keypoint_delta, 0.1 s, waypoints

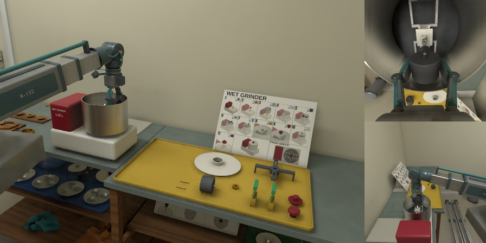R -273 428 1238, 0 100 -1, 34 1 94, 59. Base. Camera 654, 2 37 93, 100 -5 0

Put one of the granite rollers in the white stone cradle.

R501508499503501510496500491 B500500500
